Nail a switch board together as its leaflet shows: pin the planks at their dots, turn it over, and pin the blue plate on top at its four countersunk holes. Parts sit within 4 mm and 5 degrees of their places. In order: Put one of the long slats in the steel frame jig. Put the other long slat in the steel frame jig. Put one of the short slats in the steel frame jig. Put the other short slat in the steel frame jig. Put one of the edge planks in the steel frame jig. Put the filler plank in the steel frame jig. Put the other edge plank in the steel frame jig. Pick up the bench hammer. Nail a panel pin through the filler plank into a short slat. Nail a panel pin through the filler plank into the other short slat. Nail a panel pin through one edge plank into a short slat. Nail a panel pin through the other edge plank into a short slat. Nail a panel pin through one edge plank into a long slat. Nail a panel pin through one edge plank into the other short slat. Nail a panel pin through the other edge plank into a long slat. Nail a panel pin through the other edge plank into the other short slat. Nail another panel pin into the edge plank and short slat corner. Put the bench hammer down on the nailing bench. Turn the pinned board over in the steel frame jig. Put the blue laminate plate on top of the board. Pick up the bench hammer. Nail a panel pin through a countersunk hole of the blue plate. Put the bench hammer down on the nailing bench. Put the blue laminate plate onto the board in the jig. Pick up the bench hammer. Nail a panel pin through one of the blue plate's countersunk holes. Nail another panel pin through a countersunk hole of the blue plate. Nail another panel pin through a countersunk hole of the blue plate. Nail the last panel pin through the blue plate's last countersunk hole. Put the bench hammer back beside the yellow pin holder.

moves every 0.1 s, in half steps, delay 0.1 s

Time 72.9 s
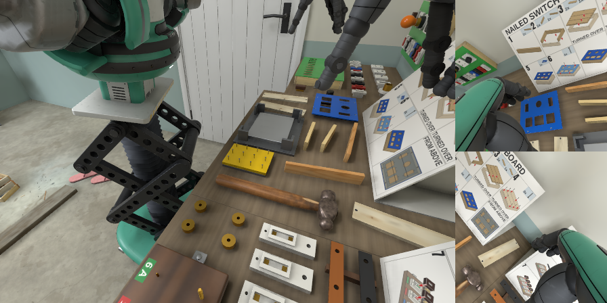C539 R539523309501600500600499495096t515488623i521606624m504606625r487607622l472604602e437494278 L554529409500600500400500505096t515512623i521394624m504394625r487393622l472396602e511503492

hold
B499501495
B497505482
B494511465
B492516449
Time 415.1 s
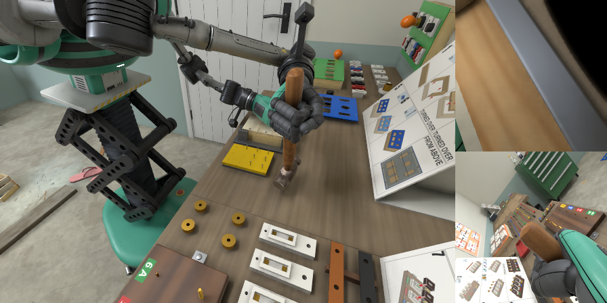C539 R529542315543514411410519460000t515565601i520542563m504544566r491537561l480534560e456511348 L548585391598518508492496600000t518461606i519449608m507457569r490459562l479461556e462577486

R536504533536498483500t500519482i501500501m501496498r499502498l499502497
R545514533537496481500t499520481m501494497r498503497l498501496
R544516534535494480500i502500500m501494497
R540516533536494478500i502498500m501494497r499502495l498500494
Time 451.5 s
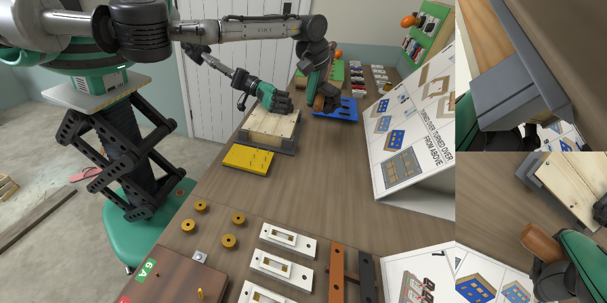C539 R571568376586546478464586537000t519565597i520542563m506541564r490537560l479534559e459519362 L551586411598517487513496599000t517460606i519449608m507457570r490459562l479461556e464565513

Ri501498500m499497500
R486486492499494502500r500502495l500500493
R460468472487486505500i500497500r500502494
R439456456477478507500m501500499r500501493l501501493
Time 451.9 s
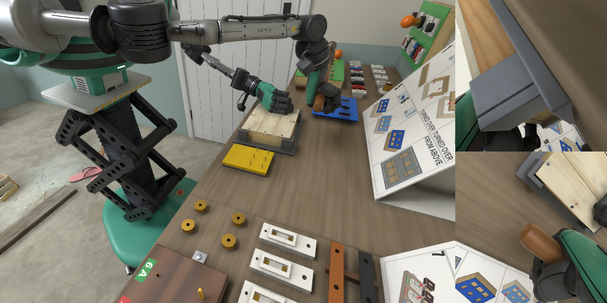C539 R570567375587545479463586535000t519565598i521542563m505539564r490537561l479534559e459519359 L551586411598517487513496599000t517460606i519449608m507457570r490459562l479461556e464565513

R432454451474476508500
R443460460479478508500
R468476477490488507500e488476467
R486532487e499504488
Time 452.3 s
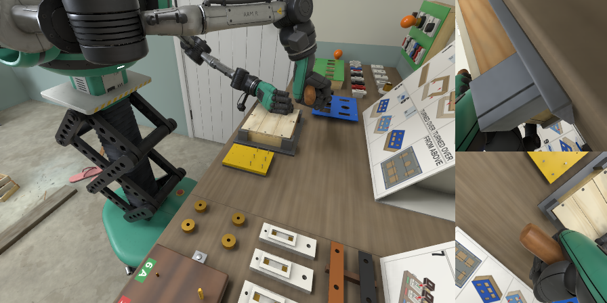C539 R558559367588545483456589511000t519565598i521541563m505540564r490536560l479533558e454514341 L551586411598517487513496599000t517460606i519449608m507457570r490459562l479461556e464565513

R492636479e497558492
R489652475e497572492
R499496497e503500497
R507350523
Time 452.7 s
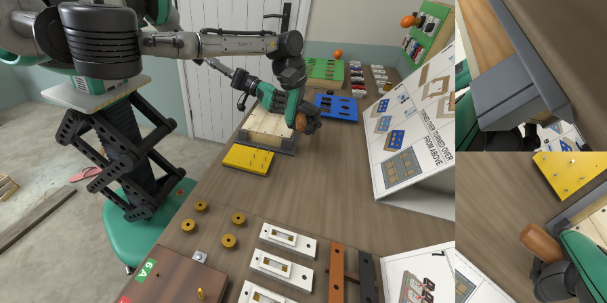C539 R556579363587547483454588508000t519565598i521541563m505540564r491536560l479533558e452521339 L551586411598517488513496599000t517460606i519449608m507457570r490459562l479461556e464565512

R505374524i500501500m500501500r499502498l500503498
R512476518513504501500r499503498
R549532532527518494500i499501500m501502501
R576536551540526489500l501502496
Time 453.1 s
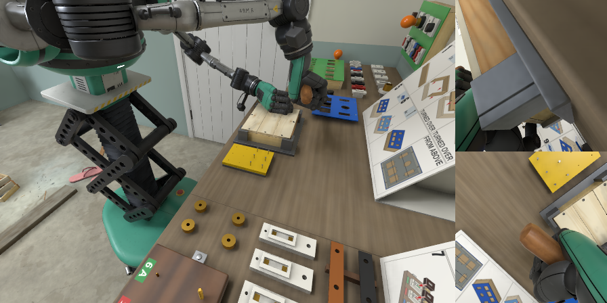C539 R557560366587546484455589510000t519565597i521542563m505540564r490537561l479534560e453513340 L551586412598517488513496599000t517460606i519449608m507457570r490459562l479461556e464565512

R572530555537524490500i499499499m501501500r500502495l501501494
R549518539529518493500i500498499m501500500r500502494l501501493
R522506520
hold
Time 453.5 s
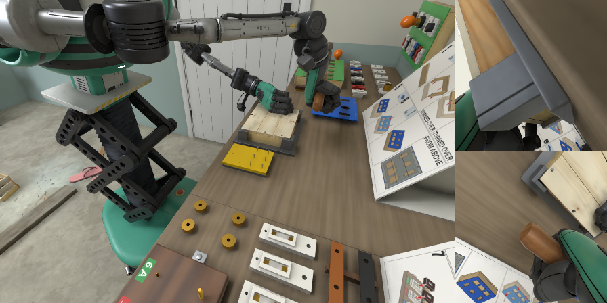C539 R570567375587545479463587534000t519565597i520542563m506541564r490537561l479534559e459519360 L551586411598517487513496599000t517460606i519449608m507457570r490459562l479461556e464565513

R501498498
hold
hold
R473478482495490502500
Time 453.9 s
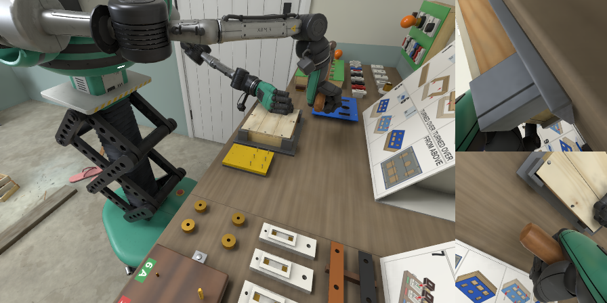C539 R571567376587545479464586536000t519565597i520542563m506541564r490537561l479534559e459519362 L551586411598517487513496599000t517460606i519449608m507457570r490459562l479461556e464565513

R444462458482480507500
R427452442474476508500
R430456445476478509500e471462411
R452470464485484509500e480470445 L499506502
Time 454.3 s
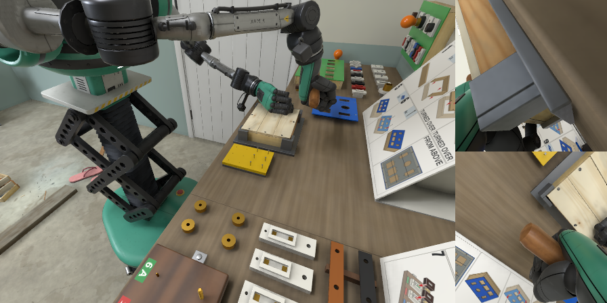C539 R563562369588545482459589520000t519565597i520542563m506541564r490537561l479534559e456516346 L551586411598517487513496599000t517460606i519449608m507457570r490459562l479461556e464565513

R479492484e494488478
R494584489
R495672482
R494588489
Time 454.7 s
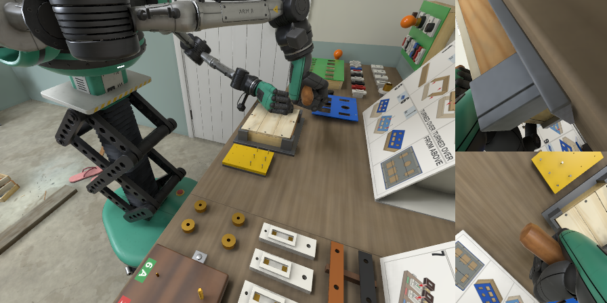C539 R557563365587546484455589509000t519565597i520542563m506541564r490537561l479534559e452514339 L551586412598517488513496599000t517460606i519449608m507457570r490459562l479461556e464565512

R502402510e505454498 L500506500
R504346517
R501426513506500501500
R530516522519510497500
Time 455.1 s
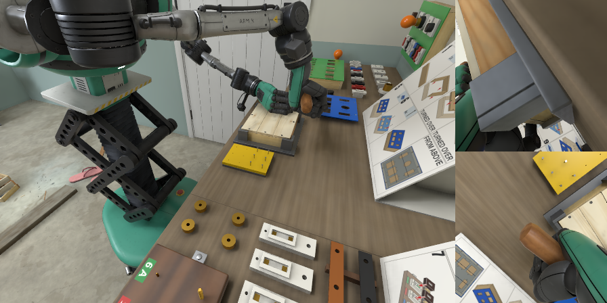C539 R557560365588546484455589509000t519565597i520542563m506541564r490537561l479534559e452513338 L551586411598517487513496599000t517460606i519449608m507457570r490459562l479461556e464565513

R571536548534524491500
R579534563540526489500
R563524556534522491500
R535514530522512494500i500499500m499499500r500502497l499502496
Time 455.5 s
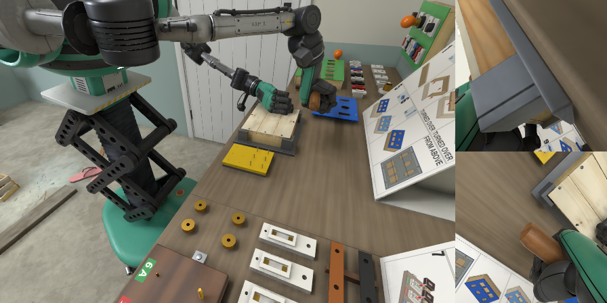C539 R567565372587545481461588527000t519565597i520542563m506541564r490537561l479534559e458518352 L551586411598517487513496599000t517461606i519449608m507457570r490459562l479461556e464565513

Rr499503496
Rm498498500l499501495
R500496500507500499500i500498500r499502494l500501494
Rm500498499l500501493
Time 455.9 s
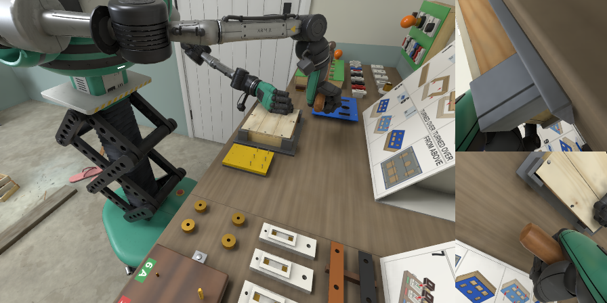C539 R571568376587545479464586536000t519565597i521542563m505540564r490537561l479534559e459519361 L551586411598517487513496599000t517460606i519449608m507457570r490459562l479461556e464565513

Rm502499499r500501493l501501493
Lt501499500i500501499
Lt500499500i500501500
Lt500501500i500499500
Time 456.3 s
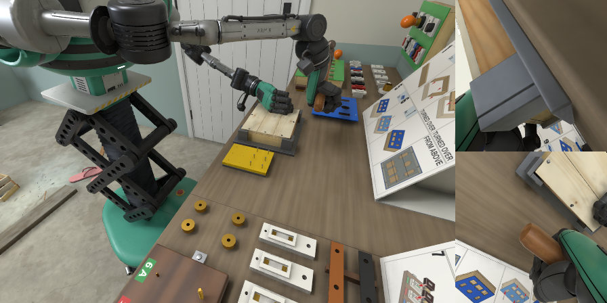C539 R571567376587544479465586536000t519565598i521542563m505539564r490536560l479534558e459519361 L551586411598517487513496599000t517460606i519449608m507457570r490459562l479461556e464565513

Lt500502500i500498500
Lt500503500i500497500
Lt500504500i499496500
Lt500507500i498489500m500500501r500500501l500500501
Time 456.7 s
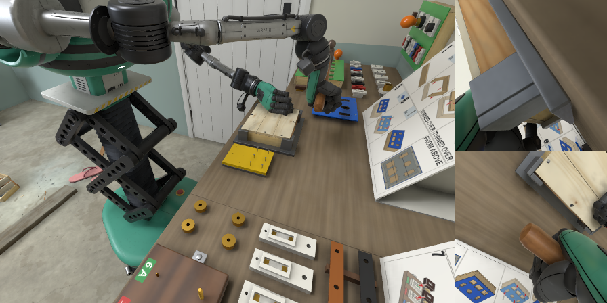C539 R571567376587544479465586536000t519565598i521542563m505539564r490536560l479534558e459519361 L551586412598517488513496599000t517463606i519448608m507457570r490459562l479461556e464565513

Li498488500m500500502r500500502l500500502
Lt500503500i498489500r500501503
Li499493500m500500502r500500502l500500502
Lm500500502r500500502
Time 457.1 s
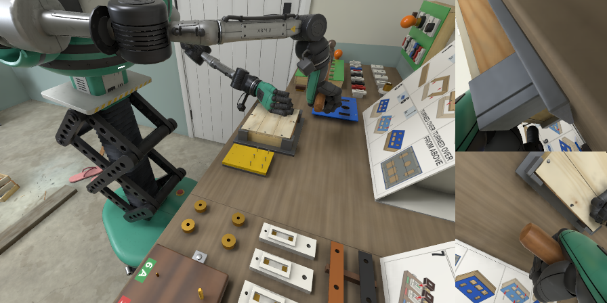C539 R571567376587544479465586536000t519565598i521542563m505539564r490536560l479534558e459519361 L551586412598517487513496599007t517468606i518436607m507457572r491459564l479461558e464565513

Li500498501m500500502r500500501
Li500500501
L498498499i500501501
L491492500i500502501
L474486504i500503500
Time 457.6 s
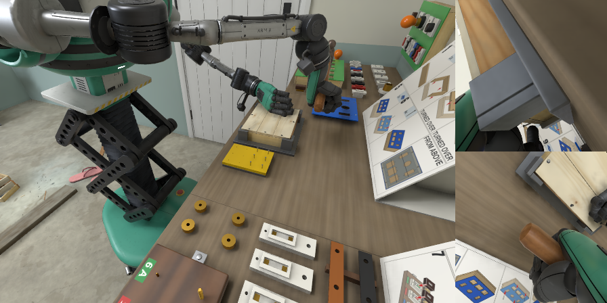C539 R571567376587544479465586536000t519565598i521542563m505539564r490536560l479534558e459519361 L551586412598517487513496599008t517468606i517434608m507457574r491459566l478461559e465565513

L459474515499498497500
L454454535497494497500i500502499
L461440549496492494500i500502500
L469440550496492494500
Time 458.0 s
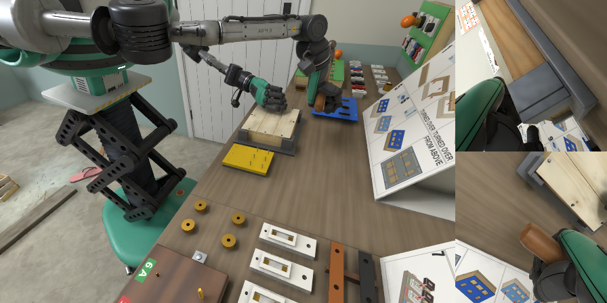C539 R571568376587544479465586536000t519565598i521542563m505539564r490536560l479534558e459519361 L544581415598516489512497599006t517468606i518437608m507457574r491459566l478461559e461563518

L479448543495492496500
L486458533497492497500
L490472522
L493486510499498497500
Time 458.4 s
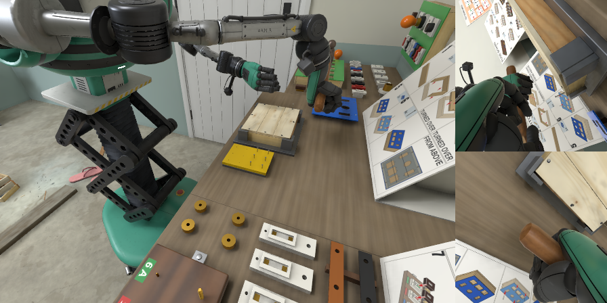C539 R571567376587544479465586536000t519565598i521542563m505539564r490536560l479534558e459519361 L540570424599513493507499600005t517468606i518438608m507457574r491459566l478461559e456557526

hold
hold
hold
R486478492500488500500
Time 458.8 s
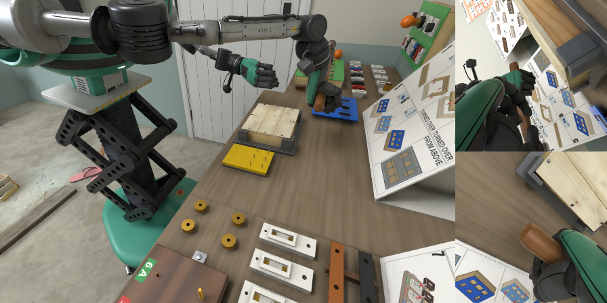C539 R571568376587544479465586536000t519565598i521542563m505539564r490536560l479534558e459519361 L539569425599512494506500600005t517468606i518438608m507457574r491459566l478461559e455557527

R475460482495476502500
R463442471490464502500 L498498499
R461440470489460504500
R464442473492464503500
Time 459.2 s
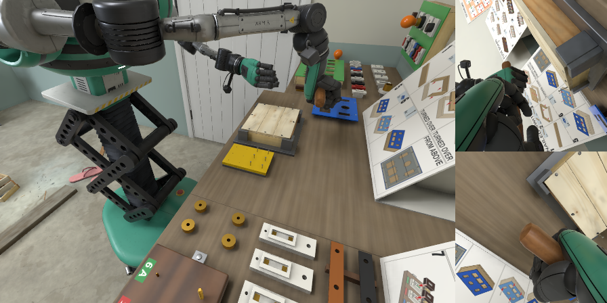C539 R568561373589544488460588525000t519565598i521542563m505539564r490536560l479533558e457517351 L539569425599512494506500600005t517468606i518438608m507457574r491459566l478461559e455557527

R472456479494472504500e484474456
R483472488e494480478
R495502491497494503500
R503588477474500504500
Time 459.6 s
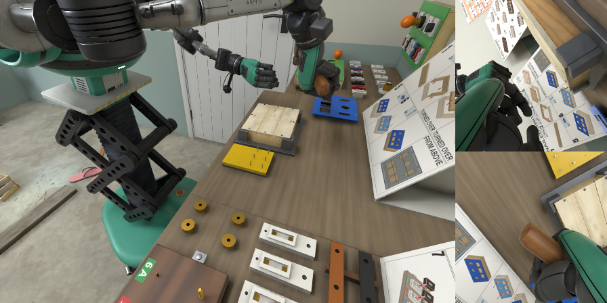C539 R562553369589545502455589509000t519565598i521542563m505539564r490536560l479533558e454512341 L539569425599512494506500600005t517468606i518438608m507457574r491459566l478461559e455557527

R509678454447500505500
R509686454445500506500
R501528494495500502500
R488366532545502498500i500500499m500501500r500504498l500504499
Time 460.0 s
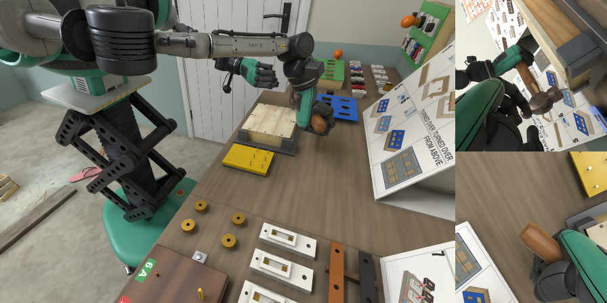C539 R564579363588546490453587484000t519565598i521542564m505539564r490535560l479532558e456522349 L539569425599512494506500600005t517468606i518438608m507457574r491459566l478461559e455557527

R488332538552502496500m500502500r500504499l500504500
R494482504506500501500m500503500r500504499l500503499
R505648463456500505500i500500499l500503497e517552556
R512660464453498503500i499499498r499502496l500501495e517554560
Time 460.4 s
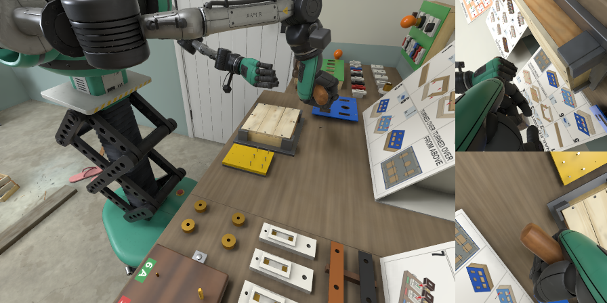C539 R562561367589546498454589500000t519565597i521542563m505541564r490537562l479535560e455517343 L539568425599512494506500600005t517468606i518438608m507457574r491459566l478461559e455557527

R502490505506500501500m501501499r499501494l501500493e502492495
R485338539554502497500e490442439
R487352534544500495500i500499500m500498500r500501495
R497512497496498500500i501498500m500497500r500502493
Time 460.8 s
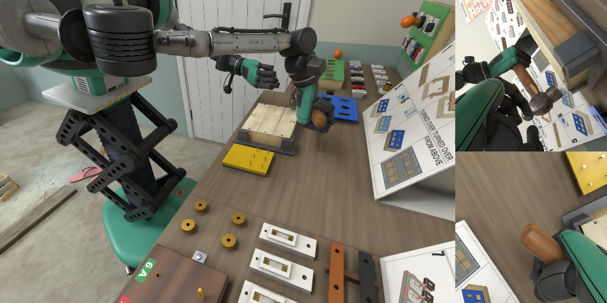C539 R563568366588546495454588496000t519565597i520542563m506541564r490537561l479535560e455518344 L540569425599513494506500600005t517468606i518438608m507457574r491459566l478461559e455557527

R507672459449500506500m500496500r501501493
R512642468458500506500i501497500r501501492l501501494
R500472509511500500500
R486330542554500495500i500497499m501500499r500502493e487434440
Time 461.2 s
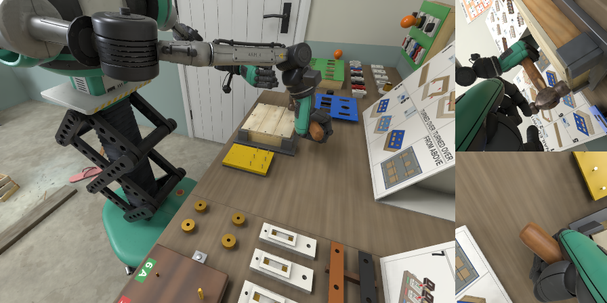C539 R564582362588546489452586483000t519565598i521542564m505539564r491535560l480533559e456524350 L539569425599513494506500600005t517468606i518438608m507457574r491459566l478461559e455557527

Ri499501500m500502500r499503498e491444457
R497512497496500500500m500504500r498504499
R509666460451500507500i498501500m500504500r497504499
R513650464455500504500i498500499
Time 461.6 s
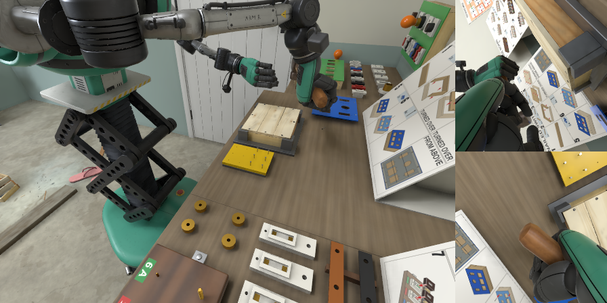C539 R562564366589545497454589498000t519565597i521542563m505540564r490537561l480534559e454517344 L538568425599512494506500600005t517468606i518438608m507457574r491459566l478461559e455557527

R500490504506500501500i499499499m501501499r498502495
R486348537551500498500t507515476i500497498m501500499r500501493e489442441
R485334539550500496500
R497476507507498499500i501499500m500497500r503500495
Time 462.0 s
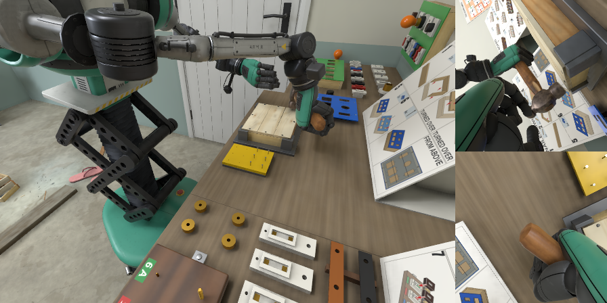C539 R563570365588547495453588495000t519565597i520543563m505542564r489538562l479534559e455520344 L540569425599513494506500600005t517468606i518438608m507457574r491459566l478461559e455557527

R507634468459500504500i502498500m500496500r503501494
R514680458446500505500m500496500r503502492
R505538493489500500500i501497500r502502492
R490382528540500498500i500496499m500499500r501501492e492450453
